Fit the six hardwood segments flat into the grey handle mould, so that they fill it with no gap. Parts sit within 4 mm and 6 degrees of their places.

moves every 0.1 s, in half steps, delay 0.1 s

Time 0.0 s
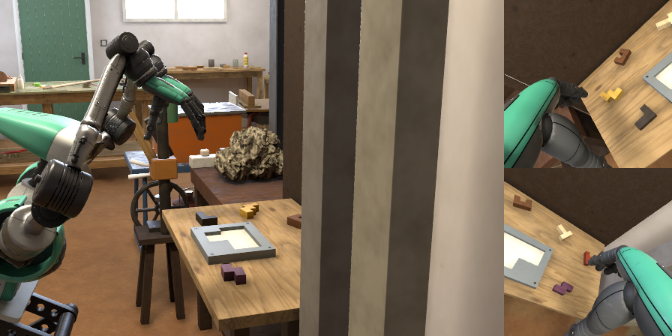C515 R456569584500600500599500513096t515488623i521606624m504606625r487607622l472604602e406587535 L449577684500600500401500487096t515512623i521394624m504394625r487393622l472396602e393589731

hold
R496492500 L496492500
R494476499500500498500e494480501 L494476499500500498500e494480499
R490458499e490462499 L492456499e490462497
R488442499e490448501 L490440497e489448493
R492438499e497448508 L492438499e495450488
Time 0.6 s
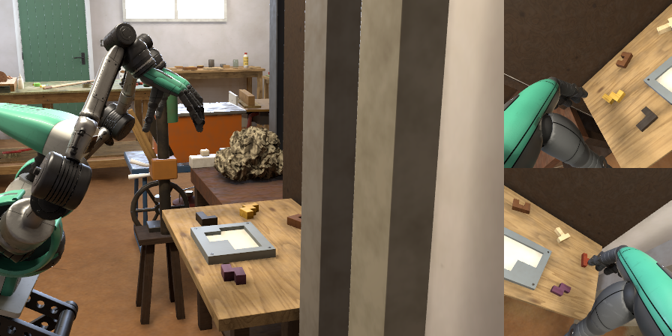C515 R454561584501600500599499513096t515488623i521606624m504606625r487607622l472604602e405580536 L448569684501600500401501487096t515512623i521394624m504394625r487393622l472396602e392583730

R500444500e497450508 L498446500e497454490
R504454502500500500500e496454504 L504456502500500500500e495458492
R504460502e494458503 L504460502e493460495
R502464500e496462502 L502462500e495464494
R502462500e496462504 L502462500e497464492
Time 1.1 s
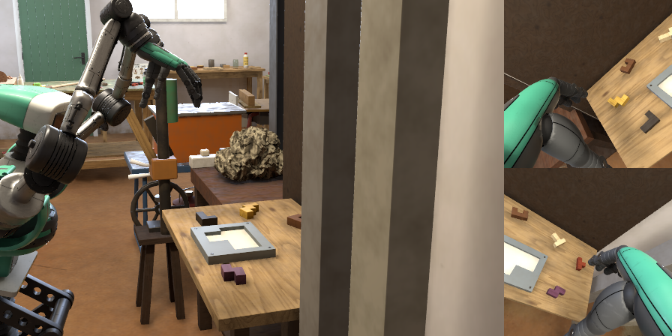C515 R454549584501600500599499513096t515488623i521606624m504606625r487607622l472604602e404568537 L448556684501600500401501487096t515512623i521394624m504394625r487393622l472396602e390571727

R504466502e498464504 L504466500e497466494
R508476501500500502500e498470500 L506476501500500502500e496470498
R508492501e500482496 L508492501e498482502
R506500499 L506502501
hold
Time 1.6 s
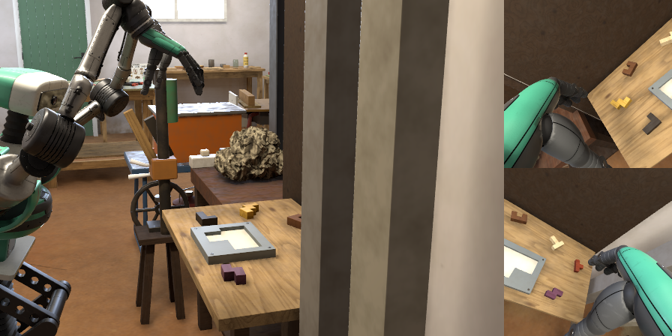C515 R456544584500600500599500513096t515488623i521606624m504606625r487607622l472604602e403562537 L449552684500600500401500487096t515512623i521394624m504394625r487393622l472396602e390566727

hold
hold
E501501
E513514
E537541
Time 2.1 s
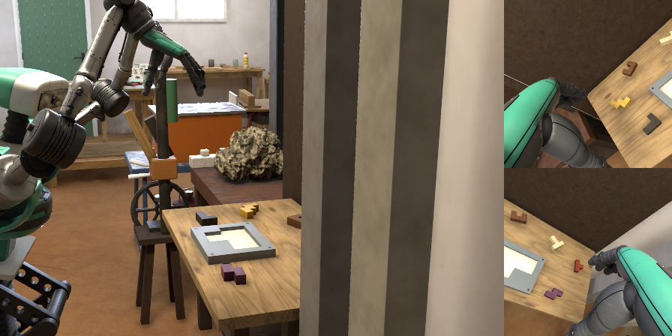C515 R456544584500600500599500513096t515488623i521606624m504606625r487607622l472604602e403562537 L449552684500600500401500487096t515512623i521394624m504394625r487393622l472396602e390566727

E564571
R500500500 E580589
E576584
E552558
hold
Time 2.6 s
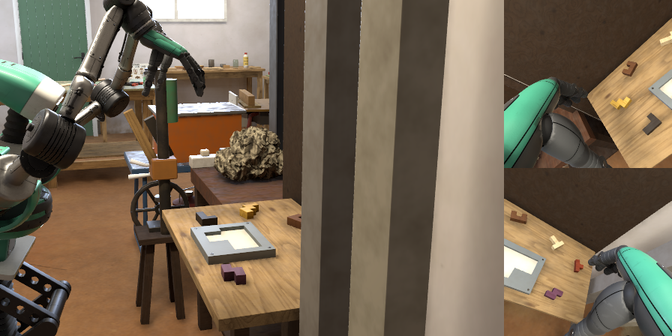C515 R456544584500600500599500513096t515488623i521606624m504606625r487607622l472604602e403562537 L449552684500600500401500487096t515512623i521394624m504394625r487393622l472396602e390566727

hold
hold
hold
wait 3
B503496502
B509488504
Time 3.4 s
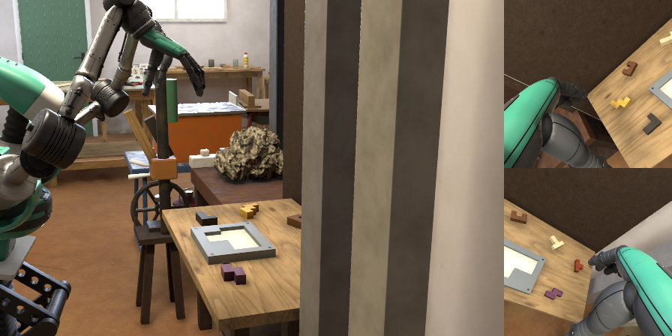C515 R456544584500600500599500513096t515488623i521606624m504606625r487607622l472604602e404562537 L449552684500600500401500487096t515512623i521394624m504394625r487393622l472396602e390566727

B516479507
B522472510
B527465513
B532458515
B535453516
